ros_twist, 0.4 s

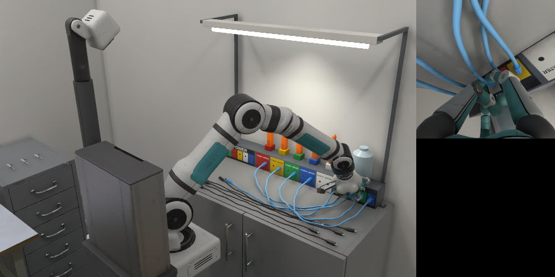R 727 -231 40, 51 4 -86, 86 5 51, 39, tips 0 28 100, 10 -1 144, 16 22 108, -16 22 108, -7 -3 143. Base. Camera -586 -857 875, 63 67 -39, 72 -70 -3

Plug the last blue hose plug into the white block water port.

twist: {linear: {x: 0.023, y: 0.001, z: 0.008}, angular: {x: -0.01, y: -0.15, z: 0.01}}
gripper: {position: 0.039}
thumb: {thumb_x: 0.000, thumb_y: 0.000, thumb_z: 0.000}
index: {index_x: 0.000, index_y: 0.000, index_z: 0.000}
middle: {middle_x: 0.000, middle_y: 0.000, middle_z: 0.000}
ring: {ring_x: 0.000, ring_y: 0.000, ring_z: 0.000}
little: {little_x: 0.000, little_y: 0.000, little_z: 0.000}
cmd_vel: {linear: {x: -0.001, y: 0.000}, angular: {z: -0.001}}
